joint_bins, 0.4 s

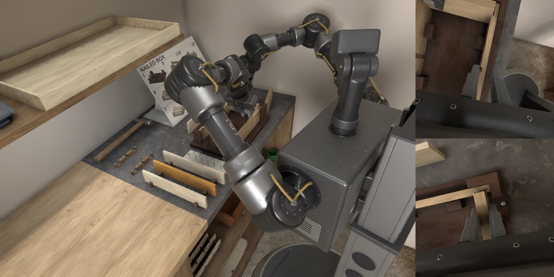R joints 119 31 -112 101 -69 8 -32, 599 -223 877, 30 6 -95, 21 -98 0, 15. L joints 128 -2 -110 100 -38 21 -54, 461 -124 921, 8 -41 -91, -98 -21 1, 20. Torso joints 536. Base. Camera -153 655 1589, 58 -53 -62, -72 -69 -9

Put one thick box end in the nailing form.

123 129 127 129 131 123 128 1 128 128 128 128 128 128 128 45 128 128 128 128
